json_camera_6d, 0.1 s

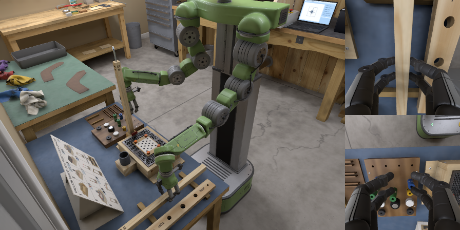R -265 -29 1533, 6 80 59, 65 42 -63, 33, tips 19 -25 147, 18 25 146, -18 25 147, -18 -25 147. L -17 363 1105, 6 80 60, 65 42 -63, 21, tips 19 18 146, 18 -19 146, -18 -19 146, -18 19 146. Base. Camera 1663, -6 -80 -60
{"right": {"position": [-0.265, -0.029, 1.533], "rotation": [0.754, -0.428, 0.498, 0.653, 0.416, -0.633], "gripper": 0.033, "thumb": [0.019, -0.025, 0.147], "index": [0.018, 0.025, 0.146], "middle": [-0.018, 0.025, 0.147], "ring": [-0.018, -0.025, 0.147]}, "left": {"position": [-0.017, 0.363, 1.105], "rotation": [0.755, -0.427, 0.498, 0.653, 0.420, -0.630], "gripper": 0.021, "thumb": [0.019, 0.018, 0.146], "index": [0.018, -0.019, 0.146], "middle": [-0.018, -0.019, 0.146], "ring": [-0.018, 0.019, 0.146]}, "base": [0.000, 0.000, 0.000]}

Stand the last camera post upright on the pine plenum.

{"right": {"position": [-0.265, -0.030, 1.533], "rotation": [0.755, -0.427, 0.498, 0.653, 0.415, -0.633], "gripper": 0.034, "thumb": [0.019, -0.025, 0.147], "index": [0.018, 0.025, 0.146], "middle": [-0.018, 0.025, 0.147], "ring": [-0.018, -0.025, 0.147]}, "left": {"position": [-0.019, 0.336, 1.084], "rotation": [0.756, -0.407, 0.513, 0.653, 0.420, -0.630], "gripper": 0.006, "thumb": [0.019, -0.011, 0.130], "index": [0.018, 0.022, 0.121], "middle": [-0.018, 0.023, 0.120], "ring": [-0.018, -0.023, 0.120]}, "base": [0.000, 0.000, 0.000]}
